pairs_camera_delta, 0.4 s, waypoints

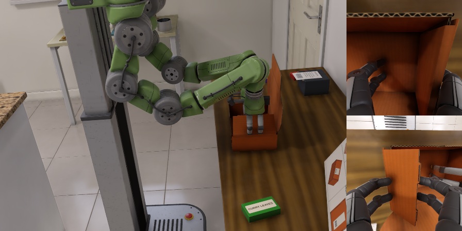R 294 36 1418, 13 72 68, 6 -69 72, 48, tips 18 -31 131, 18 33 132, -18 32 131, -18 -33 131. L 319 15 1617, 11 88 46, 11 -47 88, 80, tips 19 48 147, 18 -48 146, -18 -49 147, -18 48 146. Base. Camera 849, -11 -87 -49

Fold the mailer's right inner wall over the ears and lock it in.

R: position x=-1 y=-33 z=-9 rotation rx=+0.0 ry=+0.4 rz=+0.5 grip=+1 thumb thumb_x=+0 thumb_y=+0 thumb_z=+1 index index_x=+0 index_y=+0 index_z=+0 middle middle_x=+0 middle_y=+0 middle_z=+0 ring ring_x=+0 ring_y=+0 ring_z=+0 | L: position x=+0 y=+16 z=+10 rotation rx=+2.9 ry=-0.8 rz=-0.6 grip=+16 thumb thumb_x=+0 thumb_y=+0 thumb_z=+0 index index_x=+0 index_y=-16 index_z=+1 middle middle_x=+0 middle_y=+6 middle_z=+1 ring ring_x=+0 ring_y=-5 ring_z=+0 | base forward=+0 left=+0 turn_left=+0.0
